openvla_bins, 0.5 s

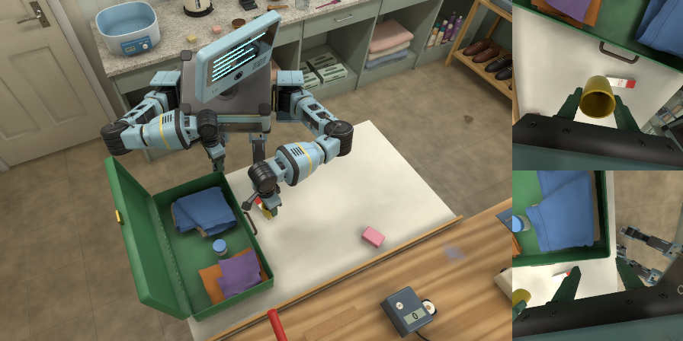R -152 -31 1309, 3 59 81, -52 -68 52, 64. L 46 126 1227, 13 52 84, -52 -69 51, 54. Base. Camera 1240, -3 -58 -81

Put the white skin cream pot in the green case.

73 92 152 126 115 111 148 72 158 117 129 139 142 117 128 128 128
